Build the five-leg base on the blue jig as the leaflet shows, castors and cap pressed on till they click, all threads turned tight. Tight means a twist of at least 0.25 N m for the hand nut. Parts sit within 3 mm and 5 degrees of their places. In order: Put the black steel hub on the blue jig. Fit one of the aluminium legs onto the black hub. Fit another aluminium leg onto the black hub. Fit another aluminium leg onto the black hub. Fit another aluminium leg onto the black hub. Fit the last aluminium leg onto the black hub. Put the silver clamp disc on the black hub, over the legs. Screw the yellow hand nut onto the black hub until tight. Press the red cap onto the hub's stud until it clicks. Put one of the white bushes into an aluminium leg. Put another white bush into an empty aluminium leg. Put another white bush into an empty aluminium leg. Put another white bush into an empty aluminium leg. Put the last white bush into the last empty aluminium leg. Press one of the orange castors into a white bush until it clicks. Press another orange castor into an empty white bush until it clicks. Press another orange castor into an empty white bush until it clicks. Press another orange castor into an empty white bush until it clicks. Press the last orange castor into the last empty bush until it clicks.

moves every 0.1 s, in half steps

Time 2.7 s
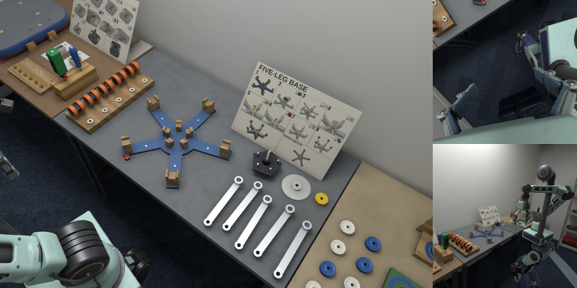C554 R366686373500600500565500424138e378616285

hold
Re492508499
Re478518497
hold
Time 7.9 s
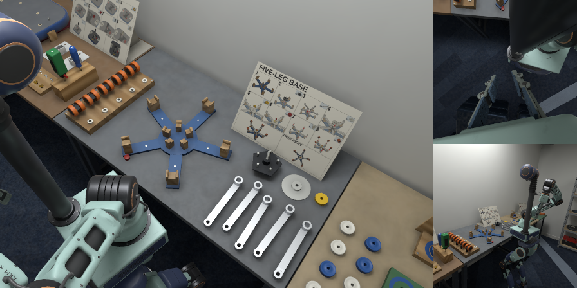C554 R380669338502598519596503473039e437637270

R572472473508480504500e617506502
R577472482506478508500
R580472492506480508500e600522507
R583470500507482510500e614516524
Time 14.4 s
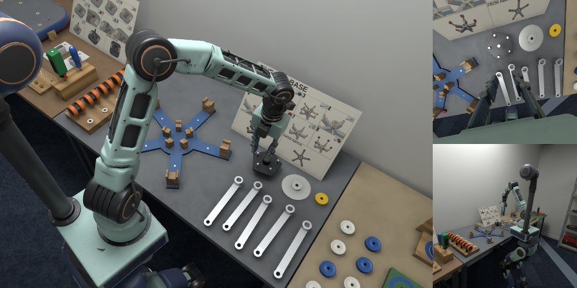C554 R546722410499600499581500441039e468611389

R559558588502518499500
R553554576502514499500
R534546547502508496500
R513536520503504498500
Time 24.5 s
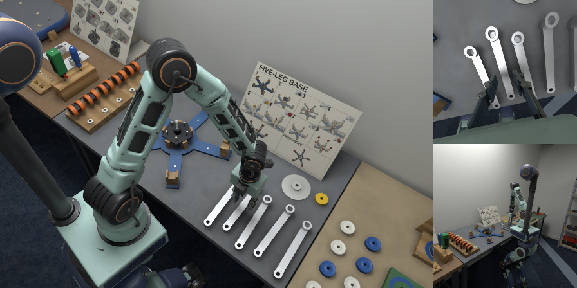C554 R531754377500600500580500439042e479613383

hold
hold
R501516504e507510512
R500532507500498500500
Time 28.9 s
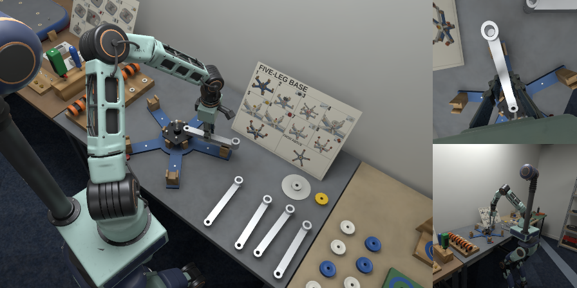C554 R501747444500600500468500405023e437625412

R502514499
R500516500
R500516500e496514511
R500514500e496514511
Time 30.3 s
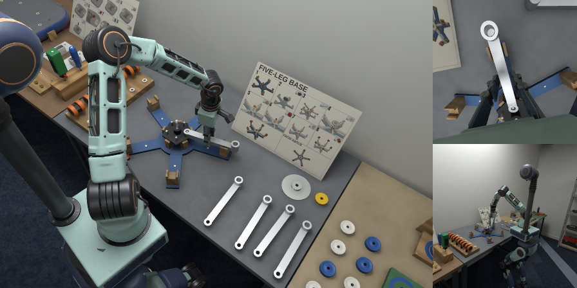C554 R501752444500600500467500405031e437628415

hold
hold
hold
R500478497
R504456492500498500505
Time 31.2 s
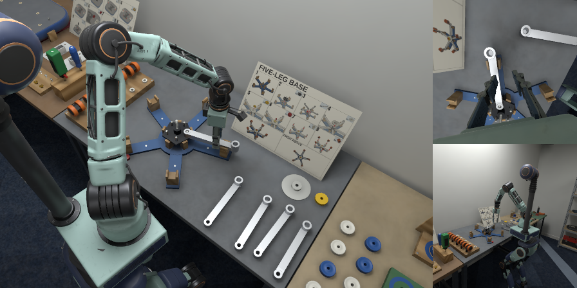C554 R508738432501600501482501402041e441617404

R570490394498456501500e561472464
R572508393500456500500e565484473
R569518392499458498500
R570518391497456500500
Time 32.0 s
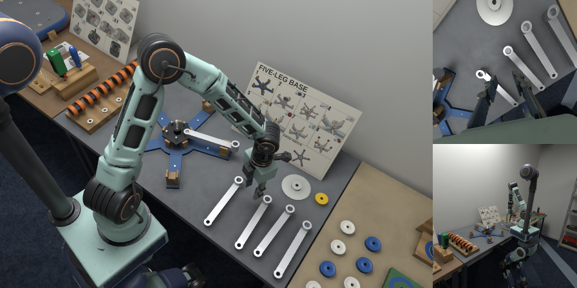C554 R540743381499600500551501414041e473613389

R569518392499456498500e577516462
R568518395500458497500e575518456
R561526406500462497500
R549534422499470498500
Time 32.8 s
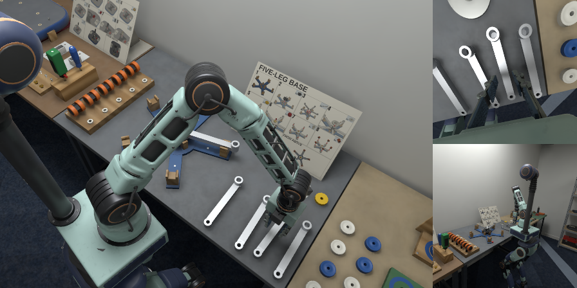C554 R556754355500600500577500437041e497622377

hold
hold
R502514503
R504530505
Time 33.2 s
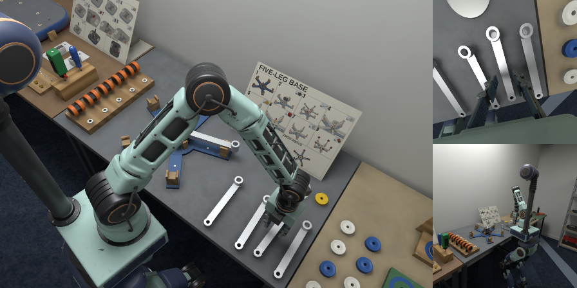C554 R556756355500600500578500437041e498622377

R504542505
R501542502
R502536499
R500526500
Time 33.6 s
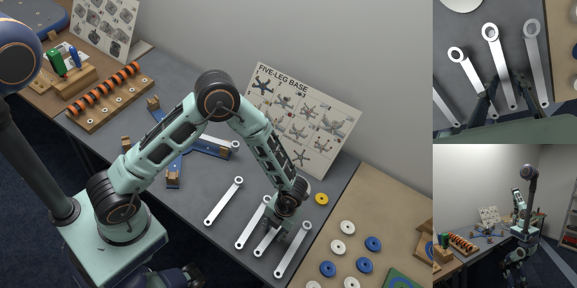C554 R557765356500600500578500437041e503627378

R500512500
hold
R498500501
R500500500500500500460
R500500500500500500460
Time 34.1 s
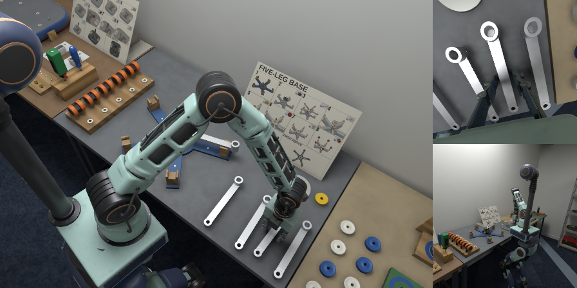C554 R557765356500600500577500437039e504628377

R500500500500500500461
hold
hold
hold
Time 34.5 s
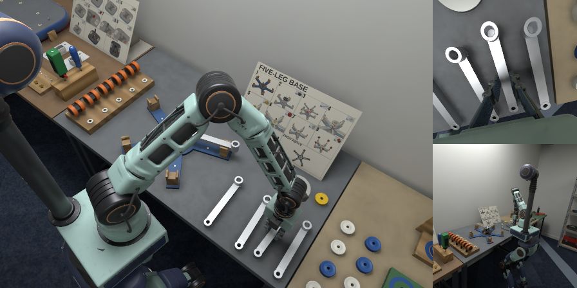C554 R556765356500600500577500437023e504628377

hold
hold
R498480501
R494460505500504500500
R476446518500520500500e453466521
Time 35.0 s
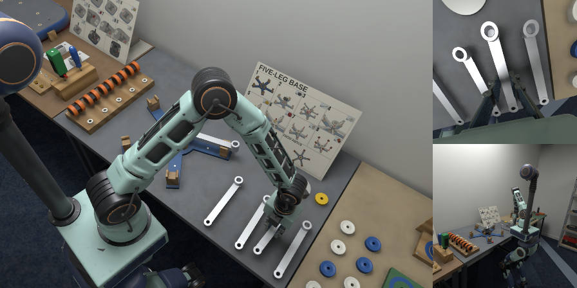C554 R555760356500600500575500434023e501626378

R456442531500536500500e435462534
R430446550500554500500e417456540
R415452560500568500500
R405466567498574501500
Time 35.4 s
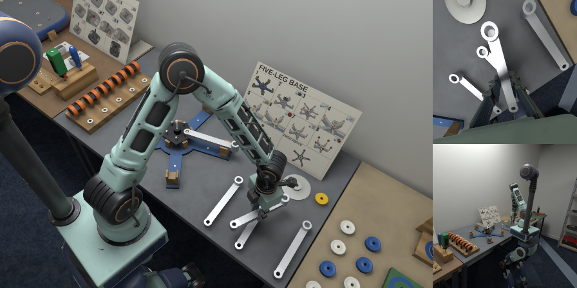C554 R540749368501600500540499408023e484616385

R400478571500580503500
R400486573501582502500
R397488573501582502500e397488533
R397486573501580502500e390494531
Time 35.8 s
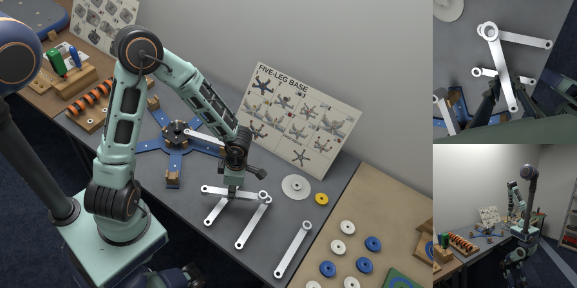C554 R518746385501600500479500402023e461611393

R399486572501580502500e389498522
R399488572501582502500e387504516
R397488573501582502500e381512512
R399488572501580502500e378520508
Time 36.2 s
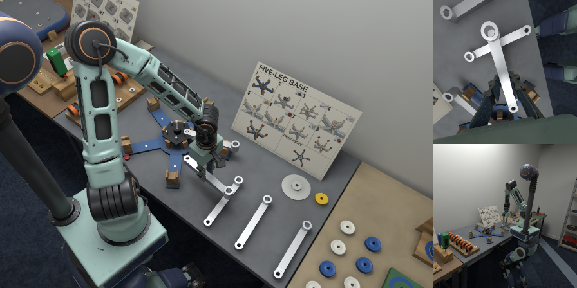C554 R496743401501600500426500433023e435612397

R399486572501580502500e374528500
R403488571500576500500e380536494
R406488569500574500500e389542489
R422492557501564502500e412538489
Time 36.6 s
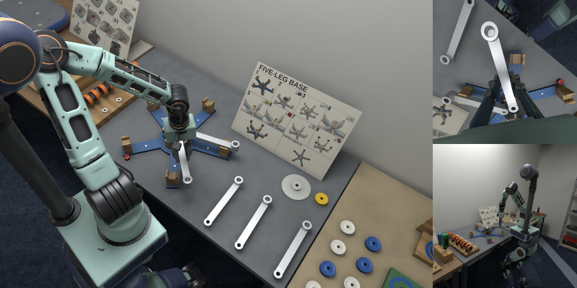C554 R478741415501600499403501477023e408619397

R440498543501548502500
R465512527501528502500
R486522511501512502500
R498516501
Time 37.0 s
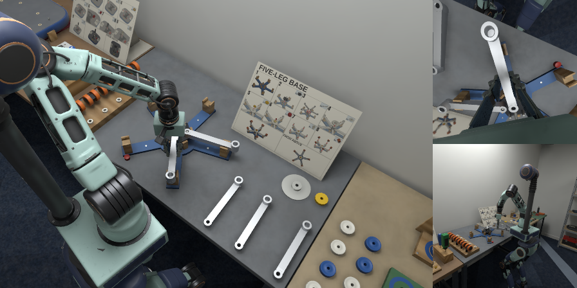C554 R469743421501600500400501501023e399625397

hold
hold
hold
R501504502498502501500
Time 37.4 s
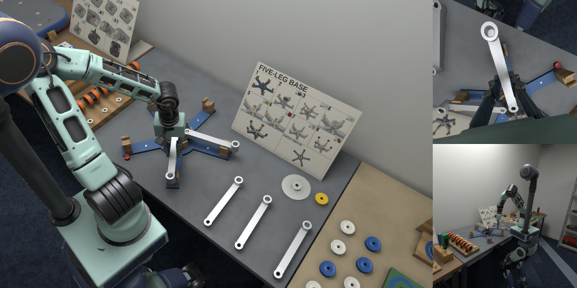C554 R469744421500600500400500502023e399625397

R502510503
R502512503
R501512502
R500514500
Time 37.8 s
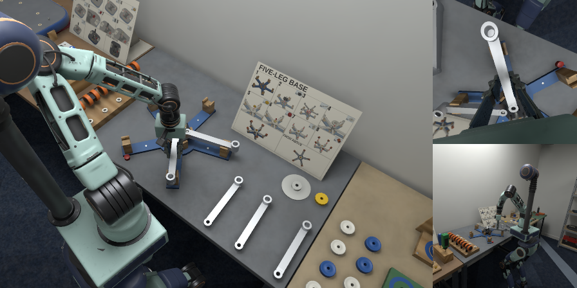C554 R469746422500600500400500503023e401626400

R499516498
R500516500
R500516500
R500516500
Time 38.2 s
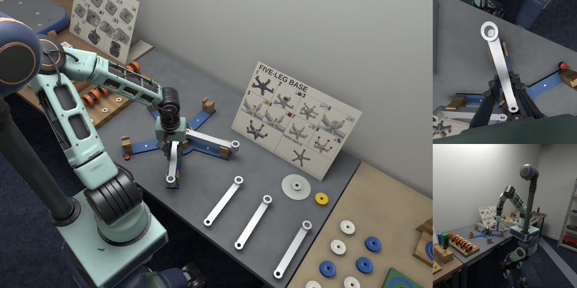C554 R469751422500600500400500503023e401628402

R502512499
hold
R500506500
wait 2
R502502499
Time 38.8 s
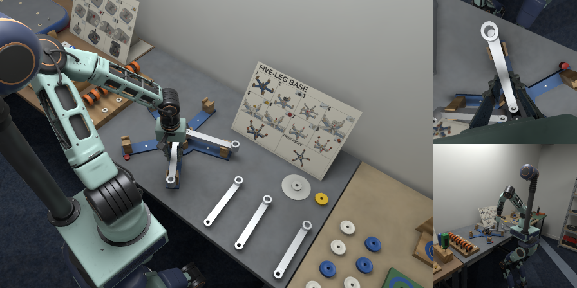C554 R469751422500600500400500503023e402628403

R502502499499500498513
R500500500
R500500500500500500500
hold
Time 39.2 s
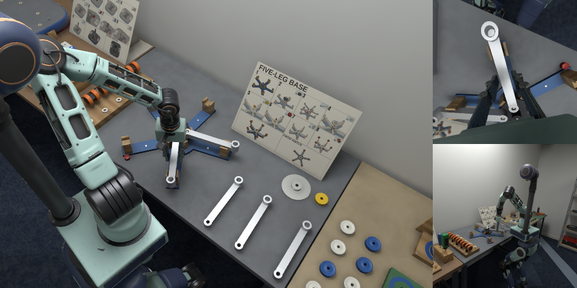C554 R470751421500600499400500503036e401628403

hold
hold
R500478500
R502456499500498500500e488482471
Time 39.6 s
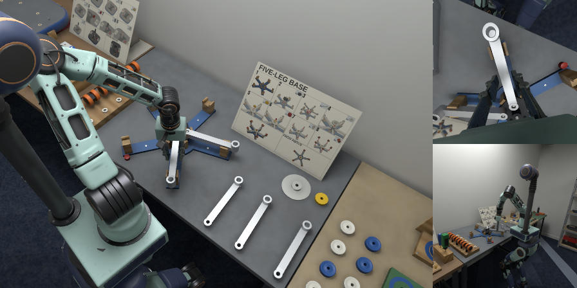C554 R470748422500600500400500502036e401627401

R510436490500492500500e494472462
R524426479500482500505e507460460
R553438460500464500500
R576458442500446500500
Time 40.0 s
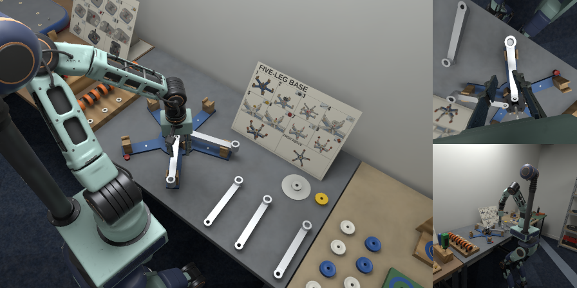C554 R478734415500600500402501482041e404619393

R594480429500434500500
R599494422499430498500
R599504422499428498500
R600510424499428498500
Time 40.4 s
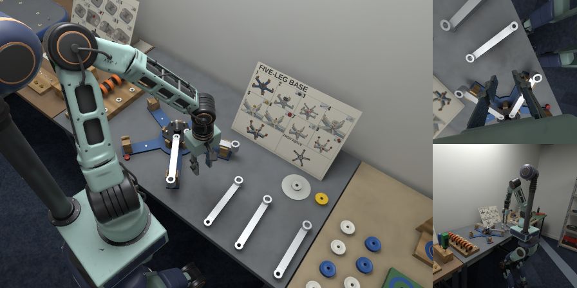C554 R498734398499600501424500435041e429607389

R600512424499430498500
R599512425499430498500e600500499
R597510426499432498500e592508503
R594510429499434498500e594510494
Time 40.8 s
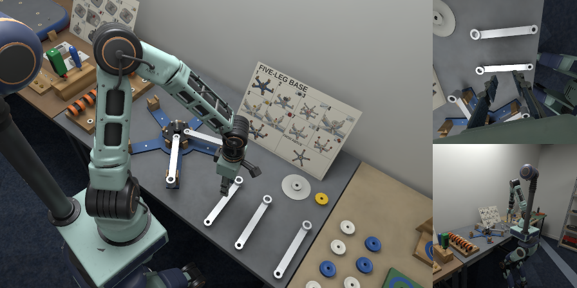C554 R519736381499600500467500406041e452606387

R597512423500430497500e596512487
R597514423500430497500
R600512424500428497500
R600512424500428497500
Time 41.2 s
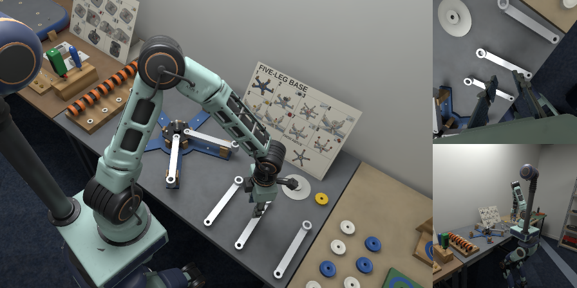C554 R541739364499600501520501402041e475610383

R601512421499428496500
R599512422499430496500e586534465
R597510423499432498500
R591512431499434498500
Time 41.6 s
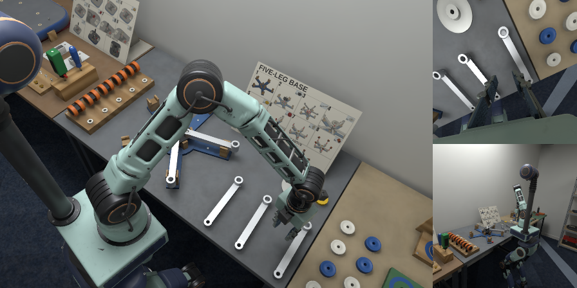C554 R562741347499600500567501425041e494618374

R568532448500450497500
R545554466500468497500
R521556484500484497500
R506546495
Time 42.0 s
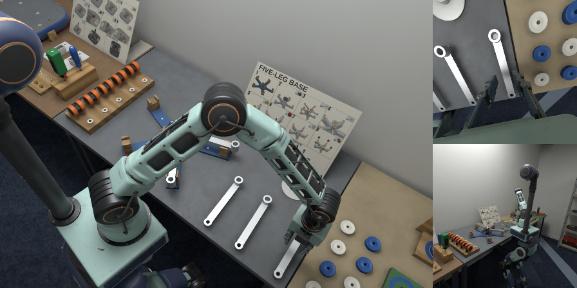C554 R570752340499600501581501442041e507626367

R500526500
hold
hold
hold
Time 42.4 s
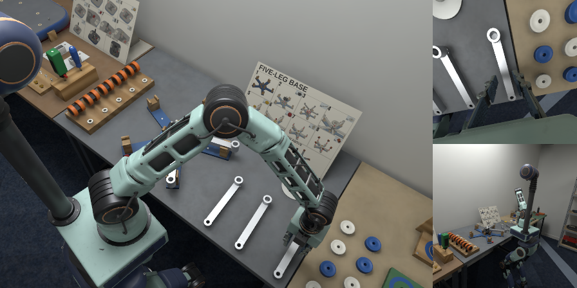C554 R570754340500600501581501441041e508628367

R500516500497500500500
R500532500
R500542500
R500542500e516524505
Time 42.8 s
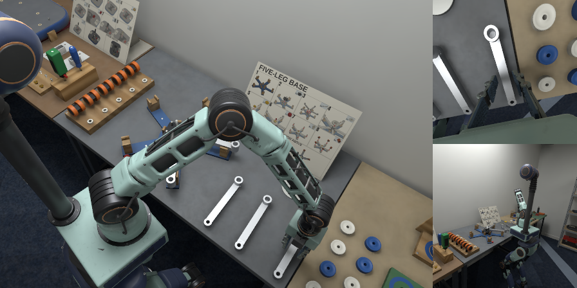C554 R570761340500600500581500441041e510631367

R500536500
R500526500
hold
R500504500
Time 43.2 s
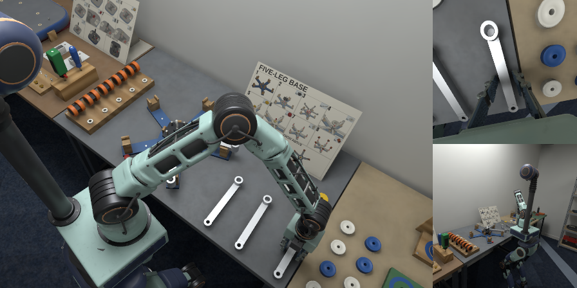C554 R570766340500600500581500441041e513634368

hold
R500500500500500500460
R500500500500500500460
R500500500500500500460
hold
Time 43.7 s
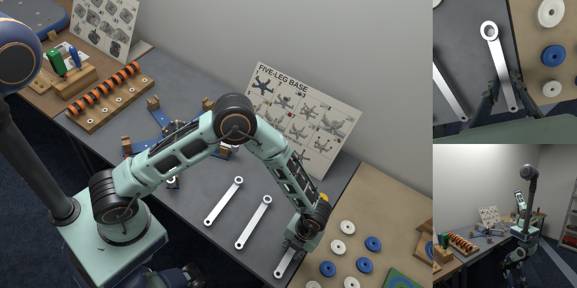C554 R570766340500600500581500441024e513634368

hold
hold
hold
hold
R497480502
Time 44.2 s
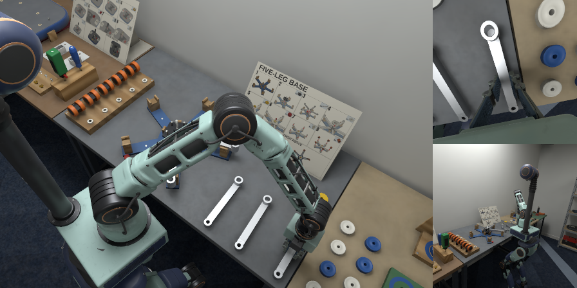C554 R570766340500600500581500441023e513634368

R493460510
R476450541
R457450575
R444454595
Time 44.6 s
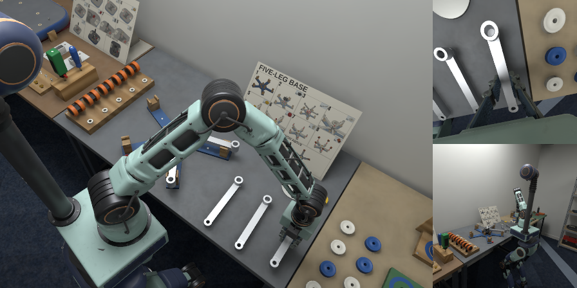C554 R565756349500600500581499441023e504626372

R440456603e427458553
R437460606
R437464606501502502500
R436466607
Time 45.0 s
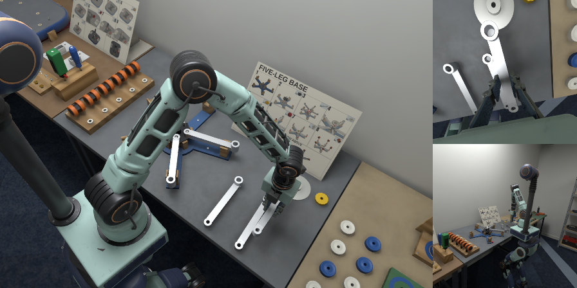C554 R552748372501600499581499441023e488617382

R436468607
R437470606e432482529
R439470604
R438468607
